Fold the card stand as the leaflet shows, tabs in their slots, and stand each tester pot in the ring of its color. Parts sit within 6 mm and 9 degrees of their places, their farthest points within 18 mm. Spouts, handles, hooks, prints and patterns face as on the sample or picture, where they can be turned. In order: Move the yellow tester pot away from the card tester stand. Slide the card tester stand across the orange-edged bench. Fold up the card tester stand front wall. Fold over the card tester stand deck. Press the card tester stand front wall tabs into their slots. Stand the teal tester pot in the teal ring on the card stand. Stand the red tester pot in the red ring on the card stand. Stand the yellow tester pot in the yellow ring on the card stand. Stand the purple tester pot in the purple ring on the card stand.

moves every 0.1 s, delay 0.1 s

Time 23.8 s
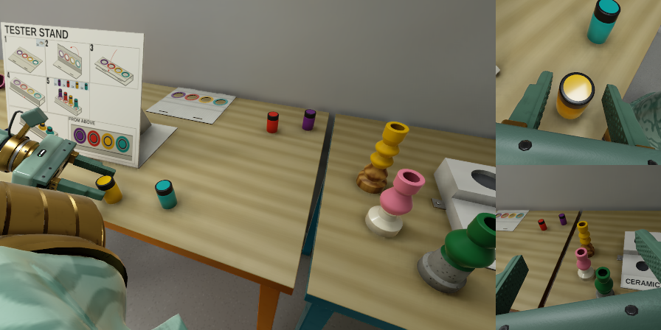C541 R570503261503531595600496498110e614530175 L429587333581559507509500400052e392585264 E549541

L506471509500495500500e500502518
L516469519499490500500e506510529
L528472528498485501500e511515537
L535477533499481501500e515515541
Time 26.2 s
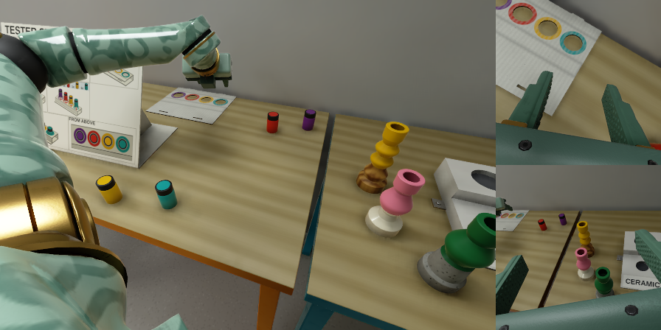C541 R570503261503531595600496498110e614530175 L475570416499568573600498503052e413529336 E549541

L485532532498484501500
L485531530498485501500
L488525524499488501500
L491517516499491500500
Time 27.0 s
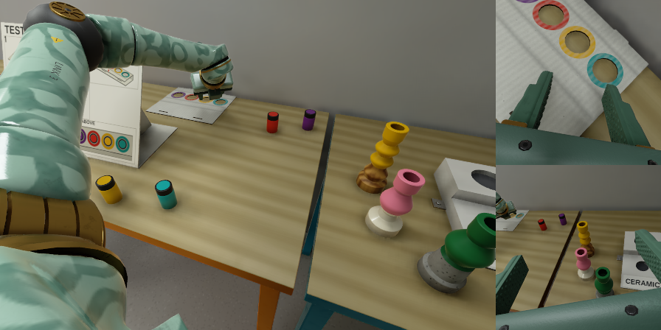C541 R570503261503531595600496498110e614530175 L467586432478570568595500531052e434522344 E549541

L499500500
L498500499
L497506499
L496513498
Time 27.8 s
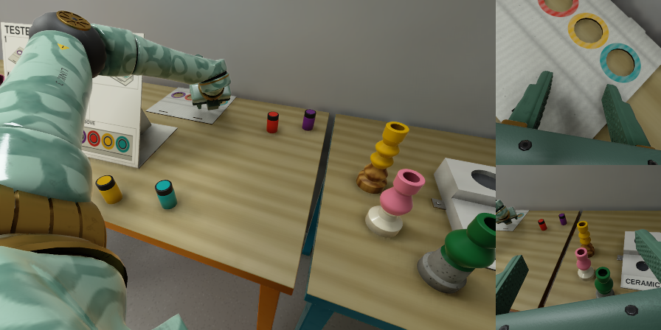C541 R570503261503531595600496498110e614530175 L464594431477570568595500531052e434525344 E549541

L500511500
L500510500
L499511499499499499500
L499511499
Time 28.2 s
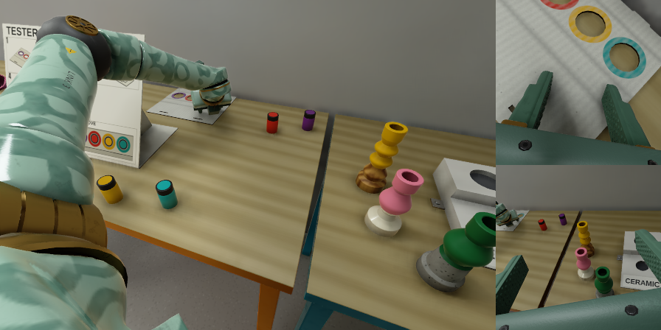C541 R570503261503531595600496498110e614531176 L465596432477569569595500531052e435527346 E549541

L505511496495500498500
L512511493492500497500
L519511489490500496500
L528511484488500495500
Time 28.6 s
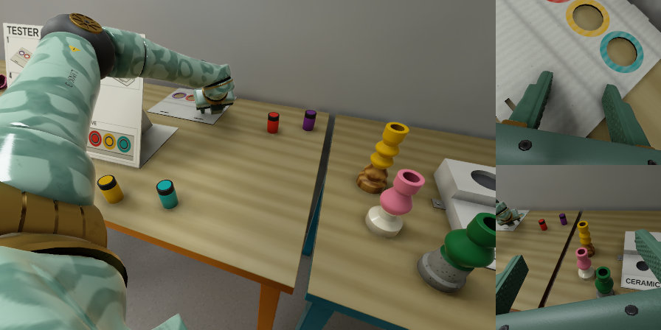C541 R570503261503531595600496498110e614531175 L468596431478572565595500532052e437526346 E549541

L533512482486501495500
L532512484486501495500
L532512485486501495500
L534512485486501494500
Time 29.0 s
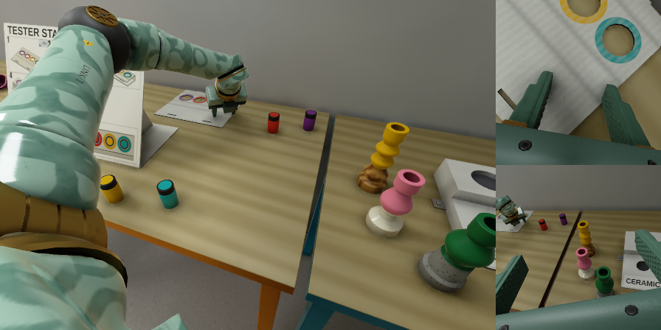C541 R570503261503531595600496498110e614531175 L479596425481582554595501532052e443524347 E549541

L534512485486500494500
L534512487486498494497
L531512490486495492500
L529512490486494492500
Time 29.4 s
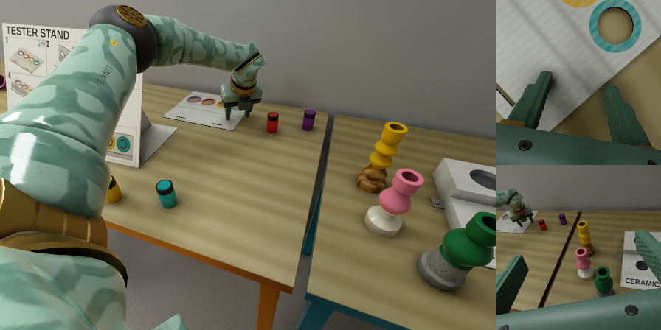C541 R570503261503531595600496498110e614531175 L490597420484591538594503533052e453524348 E549541

L522512492490495493500
L517512492493496494500
L511511494496497495500
L508511496
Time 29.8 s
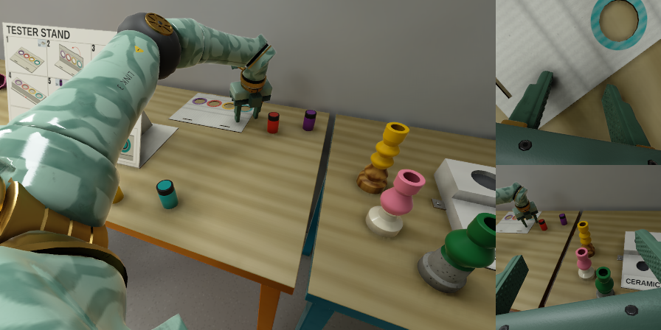C541 R570503261503531595600496498110e614530175 L496597418486595526592503540052e462526348 E549541

L507511497
hold
L507509497
L505502498
L503494499499500496497
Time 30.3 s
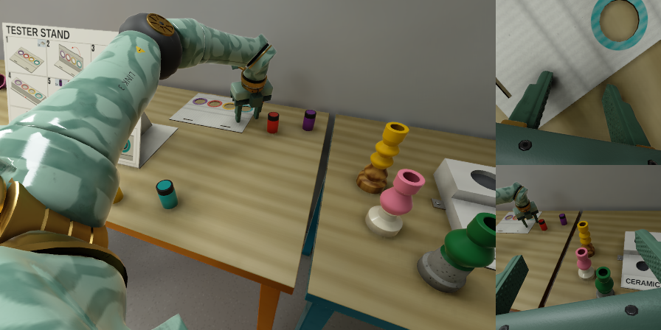C541 R570503261503531595600496498110e614530175 L497597417486596525592503540051e462526348 E549541

L499486504500503496500e488497500
L495480508502507497500
L493485513504511499500
L493492516506515500500
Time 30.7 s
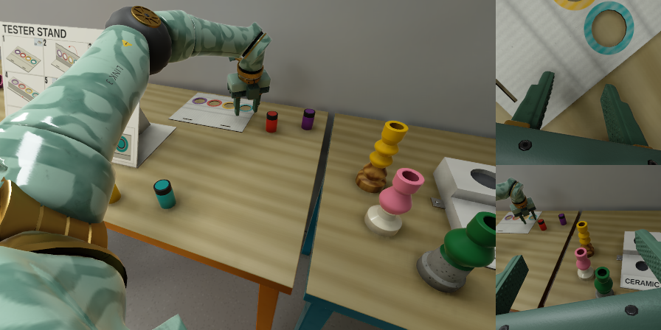C541 R569503261503531595600496498110e614530175 L495591419491596527594499533049e459524347 E549541

L493497518507516500500
L493496518507517500500
L494496518507517500500
L494496518507517500500
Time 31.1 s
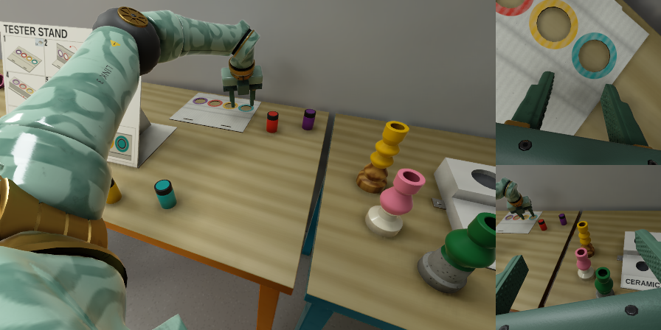C541 R569503261503531595600496498110e614530175 L492589428500592538600498506049e453525348 E549541

L494497518506517500500
L493497517506516500500
L494497516506515500500
L495496514506514500500
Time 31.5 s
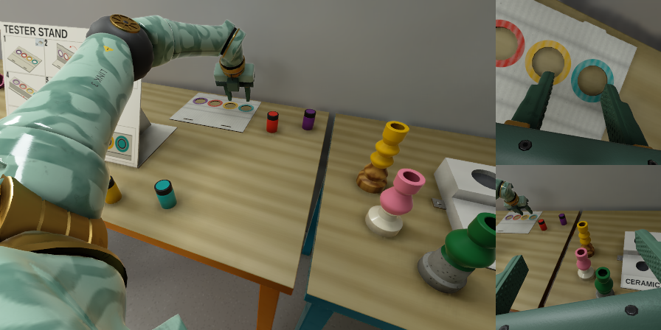C541 R569503261503531595600496498110e613530175 L490588434508589544599498484049e451527348 E549541

L495498511505511500500
L497499507503508500500
L499499504
L500499501
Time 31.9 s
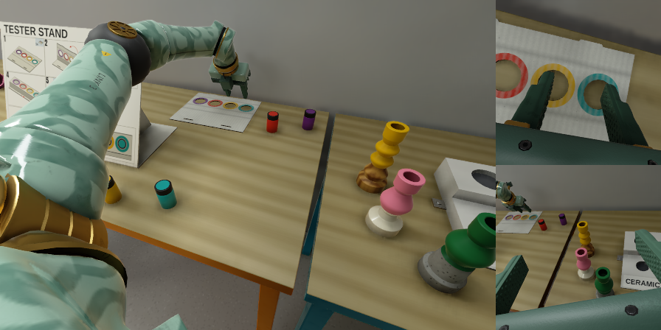C541 R569503261503531595600496498110e614530175 L488587439515587547595500470049e449529348 E549541

hold
hold
L500507499
L502514499500500500497
L502519500
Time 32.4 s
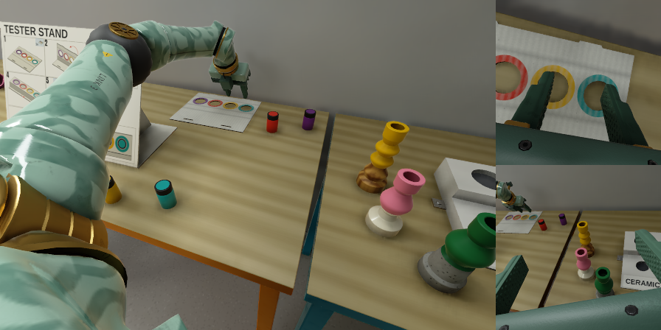C541 R569503261503531595600496498110e614530175 L488588439515587547595500470049e449529348 E549541

L502519500
L501516499
L500511499
L500506499
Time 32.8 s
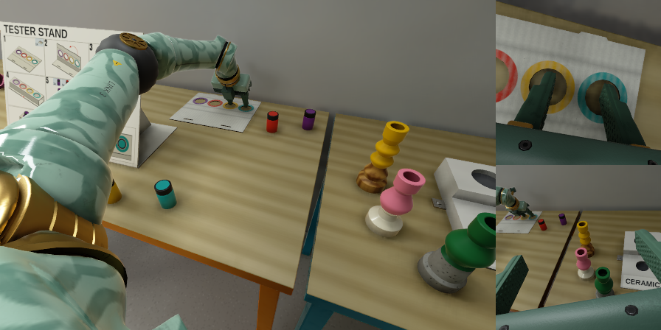C541 R569503261503531595600496498110e614530175 L489596439515587547595500470046e451533349 E549541

hold
hold
L499503500499499500468
hold
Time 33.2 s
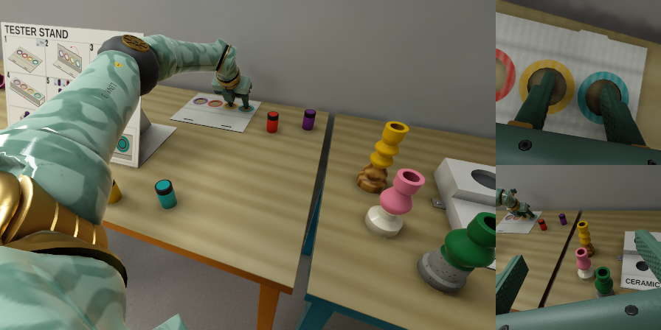C541 R569503261503531595600496498110e614530175 L489597439515586548595501470046e451533349 E549541

hold
hold
L503503499500501499500
L502503499
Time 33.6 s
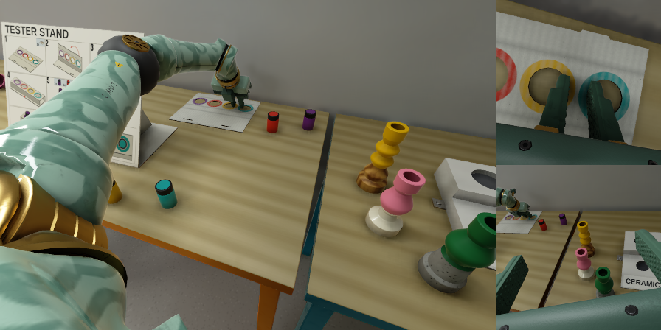C541 R569503261503531595600496498110e614530175 L489597439514587548596501471019e451533349 E549541

L506502497499499499500
L514501494499498499500
L520500491499496499500
L520500489500494500500
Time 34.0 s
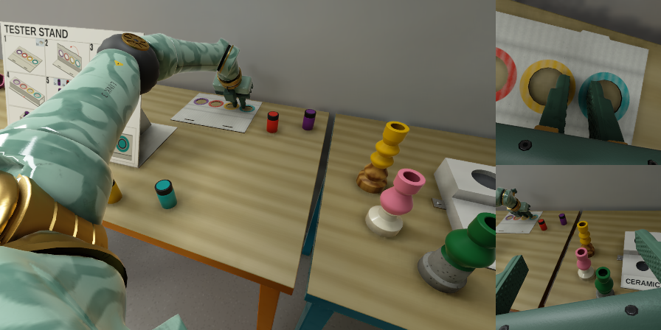C541 R569503261503531595600496498110e614530175 L492597437514587548596500473020e453532349 E549541

L514500487500492500500
L504500485499492500500
L497500484499493500500
L494500484500494500500
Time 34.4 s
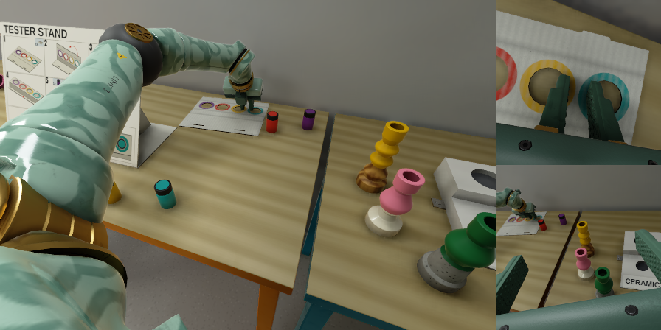C541 R569503261503531595600496498110e613530175 L497597432508587549599500483019e452527348 E549541

L494500484500495500500
L494499484499495500500
L494499481499496500500
L494499477500496500500
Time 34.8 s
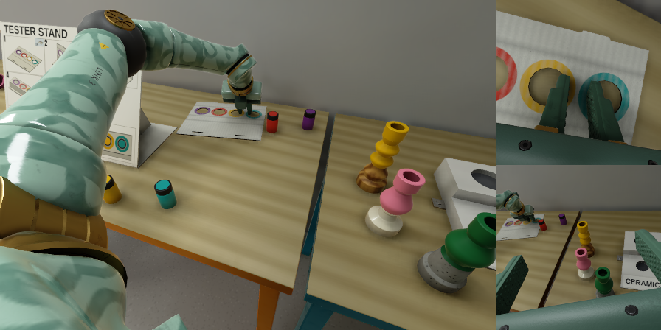C541 R569503261503531595600496498110e613530175 L495597426505587550600500490019e448524347 E549541

L494499474500497500500
L494499472499498500500
L495500471499498500500
L497500471500499500500
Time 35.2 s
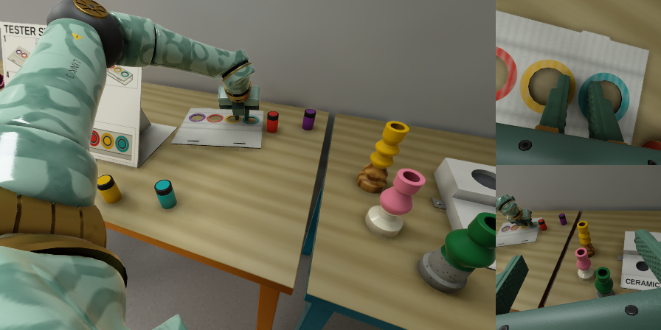C541 R569503261503531595600496499110e614530175 L492597414503587550600500495019e438520345 E549541

L497499471
L497499471499501500500
L497500471499502500500
L497500471500502501500
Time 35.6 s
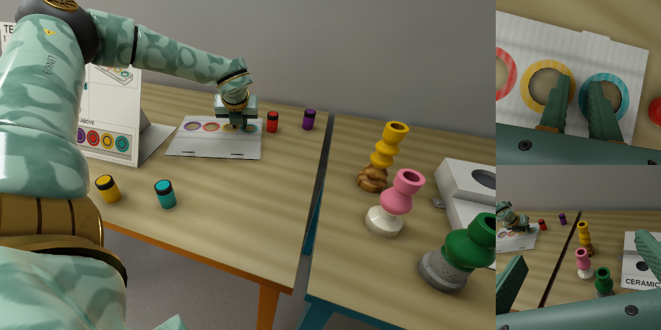C541 R569503261503531595600496499110e614530175 L491597403503587550600499495019e433519343 E549541

L497500470500503501500
L497500471500504500500e483507495
L497499471500505500500e480509494
L496500471499506500500
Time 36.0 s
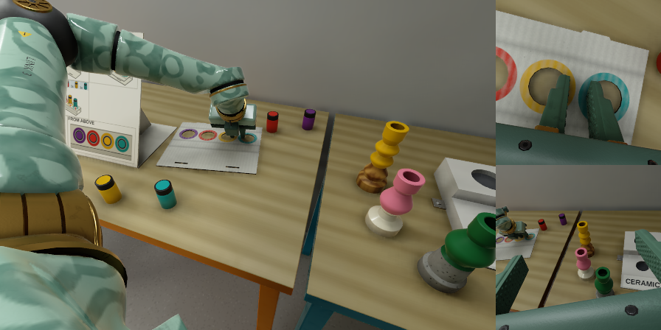C541 R569503261503531595600496499110e613530175 L491597391505586550600500490019e426521340 E549541

L499500471499508500500
L503500472500510501500
L508500473500512501500
L513500474500515500500
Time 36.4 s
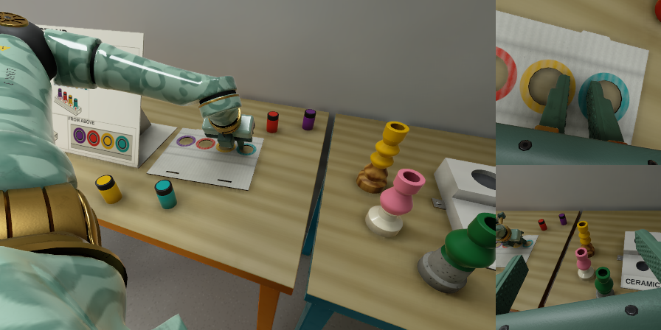C541 R569503261503531595600496498110e614530175 L492597377512586549597500476019e418525338 E549541

L517499476500518500500
L519500478500519500500
L520500480499519500500
L519500482499519500500
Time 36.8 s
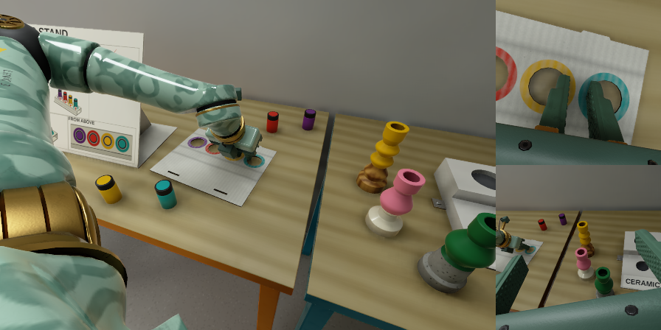C541 R569503261503531595600496498110e614530175 L498597368522586545589500455019e418525338 E549541

L518499483500519500500
L517499484500519500500
L516500484500518499500
L514500485500517499500
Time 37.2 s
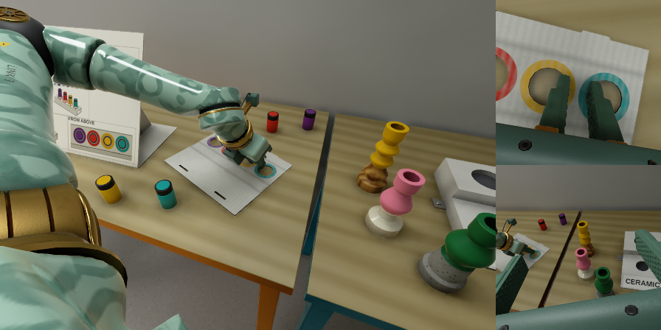C541 R569503261503531595600496498110e614530175 L506597361533587537574500432019e420523338 E549541

L510499488500515500500
L507499491500511500500
L504499495500506500500
L502500498
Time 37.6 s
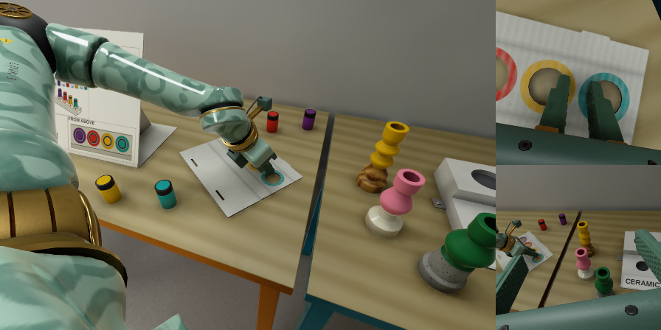C541 R569503261503531595600496498110e614530175 L511597356541586529557500418019e421522339 E549541

L500500500500501500500
hold
hold
L500499499
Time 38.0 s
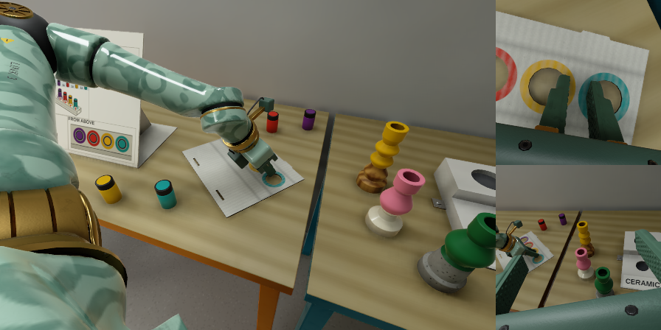C541 R569503261503531595600496498110e614530175 L511597356542587528555500417019e421522339 E549541

hold
hold
hold
R493506505499498500491 L499500500500500500525
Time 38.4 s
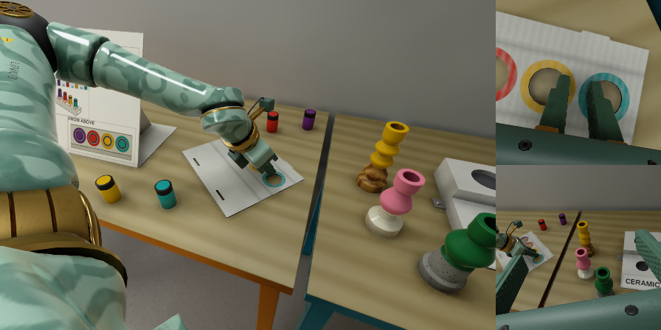C541 R569503261503531595600496498110e614530175 L511597356542587528555500417019e422522339 E549541

R485513512498497500472 L499498500
R476520520497495499500 L500489500
R469526526496493499481 L500480500500501500500
R466530528495492499500 L501478500500505498500
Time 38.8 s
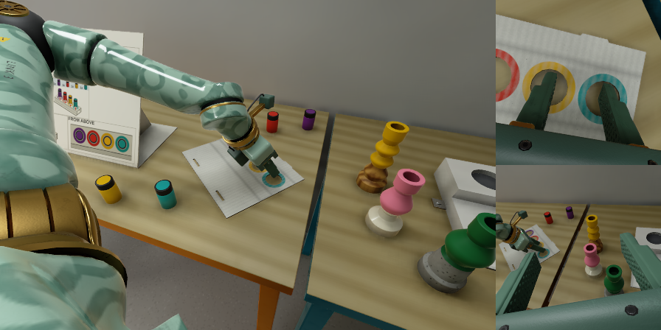C541 R562510268498534594600495504068e614530181 L511594356542587528555500417044e421522338 E549541

R464531529495492499480 L502482501499511497503
R464531530495492499500 L504489503499516497500
R464531530495491500480 L505495503499518496500
R464532529495491500500 L505498502499519496500
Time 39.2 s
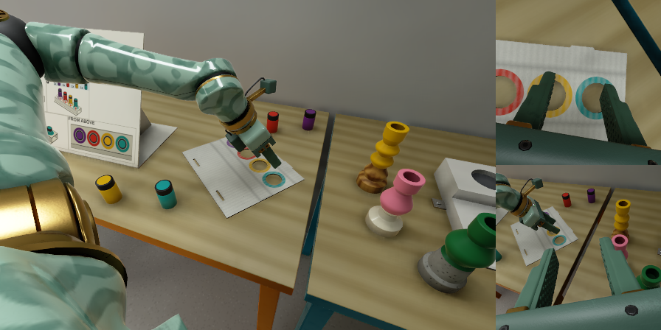C541 R547523280487542590598495516029e612532199 L513588356549585519540497408047e417523336 E549541

R464531529495492499484 L504498502500519496503
R465531529495492499500 L504498502500519495500
R465531530495492500495 L504498502499520495500
R465531530495492500500 L504498501499520496500
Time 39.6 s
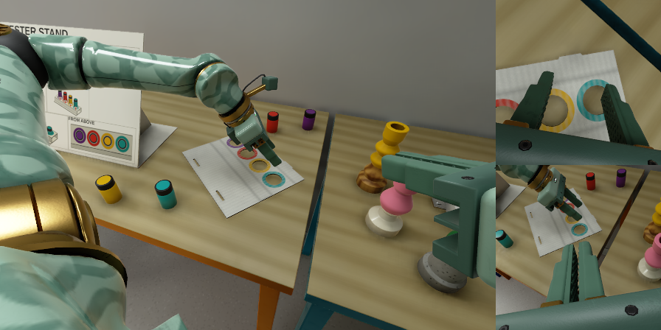C541 R532537293477549584596495529000e606536216 L515587357558582502512494401050e415527336 E549541

R465531529495491499500 L504498501500519496503
R465531529496491499500 L504498501500519495500
R465531529496492500500 L503498501499520495500
R468532529496493500500 L503499501499520496500
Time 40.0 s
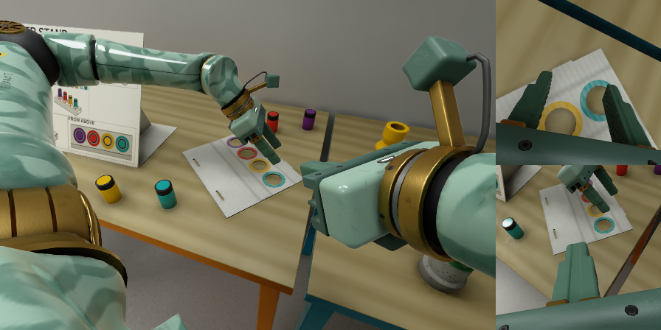C541 R517551306467555577591497541000e597542230 L516587358561578485484493402053e418527338 E549541

R471532528496494499500 L503499501500520496503
R476532526497495500500 L503498500500520495500
R479532524498496500500 L503498500499520495500
R482533523498497500500 L503498501499520496500
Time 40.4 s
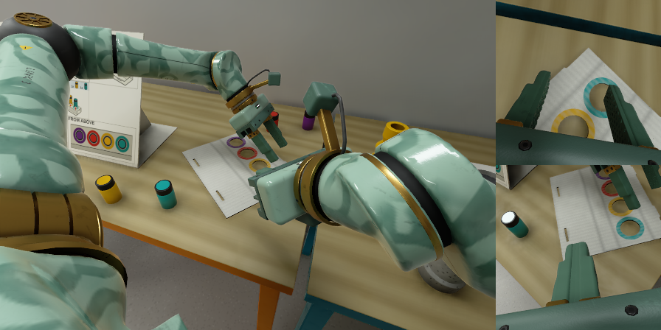C541 R505565318462559571587499549000e586549240 L517586359558574466456494411056e425525341 E549541

R485533522498497500500 L502498501500519496500
R486532522 L502499501500519495500
R487530521499498500500 L501499501499519495500
R490525517 L501499501499519496500
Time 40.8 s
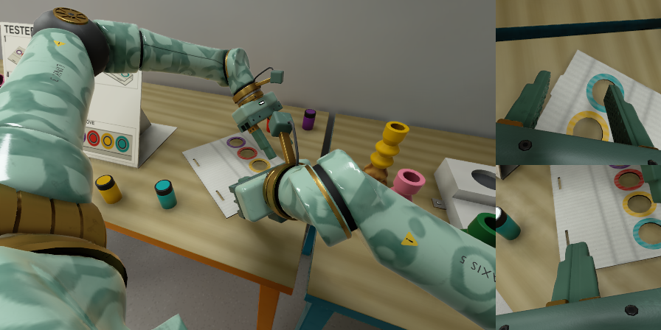C541 R497580328459561567585500553000e575559246 L518586359550569448430497429056e438524345 E549541

R494518512 L501499501500518497500
R497509506500500500500 L501499501500513497500
L501499500500509498500
hold
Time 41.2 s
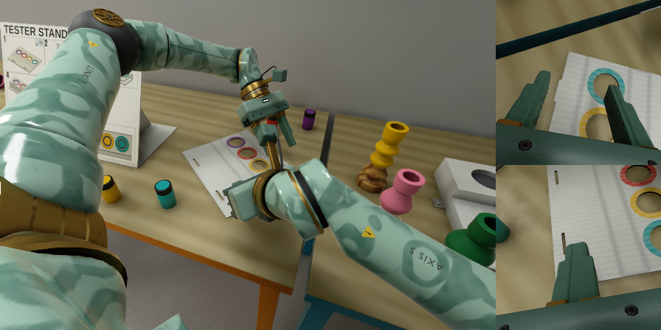C541 R495585331458562567585500553000e571561247 L519585360541567438417500445056e447525347 E549541

hold
L499499500
hold
hold
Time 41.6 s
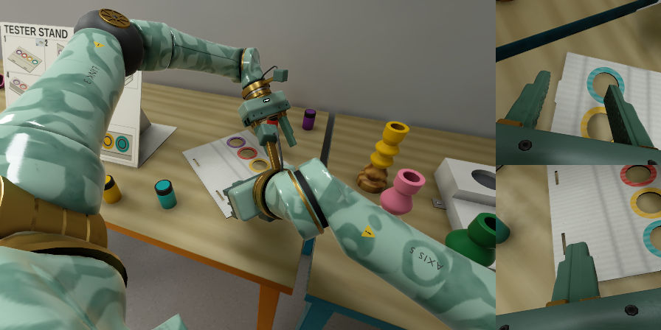C541 R495585331458562567585500553000e571561247 L519585360540567438416500446056e448525347 E549541

hold
hold
L499499499
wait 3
Le497504500
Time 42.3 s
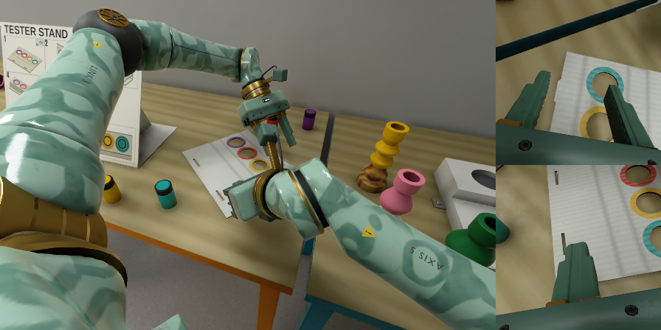C541 R495585331458562567585500553000e571561247 L518585360540567438416500446056e447525347 E549541

Le495509501
Le494514502
Le495514502
Le495512501
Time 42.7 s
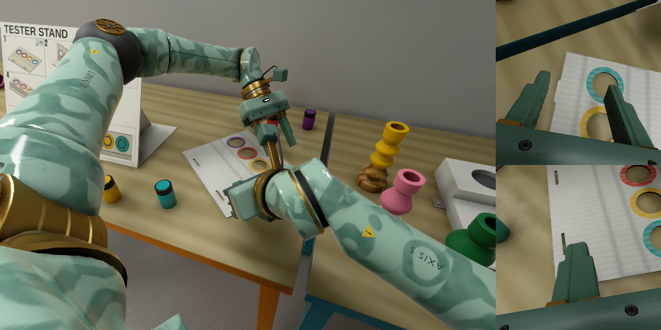C541 R495585331458562567585500553000e571561247 L518585360540567438416500446056e445528347 E549541

L500499499500500499500e496511501
hold
hold
hold
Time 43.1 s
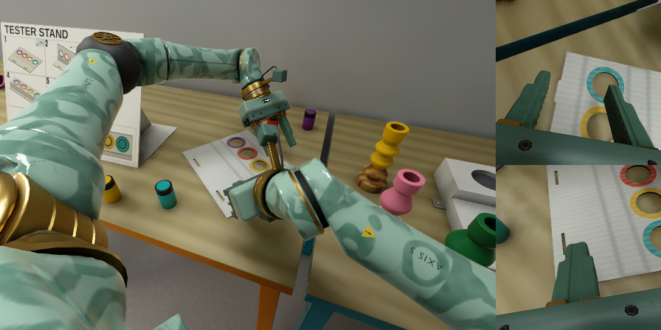C541 R495585332458562567585500553000e571562247 L518586360541567438416500446056e444532348 E549541

R500507499 L503506493
R499514499 L506513486e502499501
R499519498 L509519482e505496501
R499520498 L509521482e507496501
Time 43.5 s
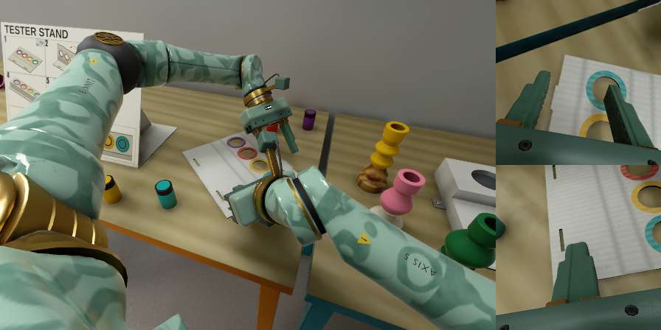C541 R495591331458562567585500553000e571565246 L521590356540567437416500446056e445532348 E549541

R500518499 L506519488500500500500e508498501
R500516499 L502514495
R500514499 L500508499
R501514499
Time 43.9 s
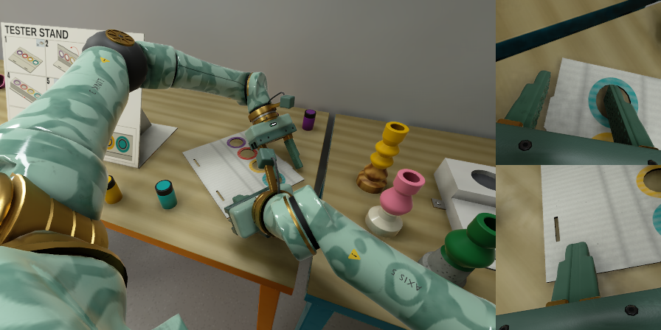C541 R495596331458560568584499554000e571569245 L523597353541567437416500446056e447532349 E549541

R501515500
hold
L499502500500500501482
hold
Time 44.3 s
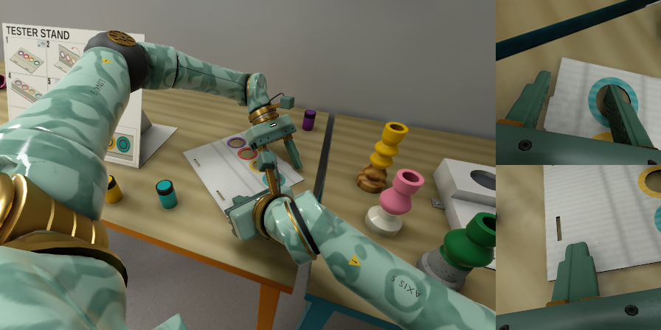C541 R495596331457559569584499554000e571570245 L522597353540567437416500446044e447532349 E549541

hold
hold
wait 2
L500500500501500498500
L500497499503500495500
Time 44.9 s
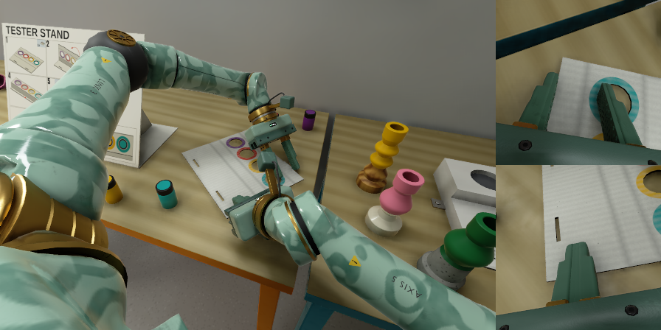C541 R495596331457559569584499554000e571570245 L522597353540567438416500446041e447532349 E549541

L500493499505500492500e484495497
L499488499507500488500e477493495
L498484499508500486500
L496483498509500484500
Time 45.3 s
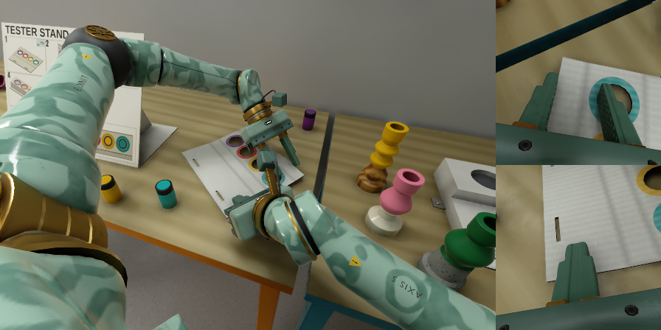C541 R495596331457558569584499554000e571570245 L522593353549566444417517447041e441530348 E549541

L495483498509500484500
L494483498509500484500
L493484497510500484500
L492484497510500484500
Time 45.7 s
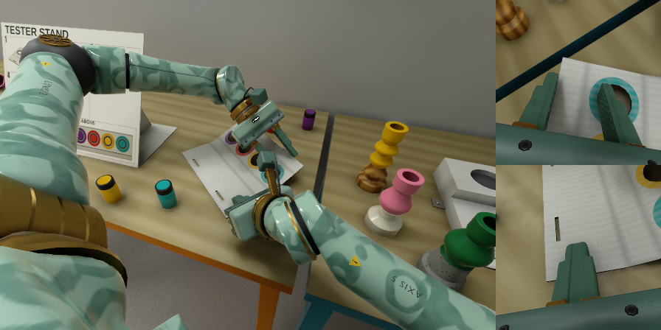C541 R495596331457559569584499554000e571570245 L520586351566560455425547452041e423534342 E549541

L491485497509500485500
L490486496509500485500
L489487496509500484500
L488487495509500484500
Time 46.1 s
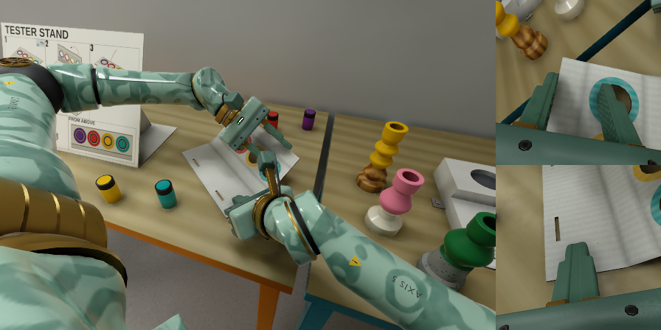C541 R495596331457559569584499554000e571570245 L517580349579549463439569461041e411540336 E549541

L487488495509500484500
L487488495509500484500
L491493498
L498500503499499502500
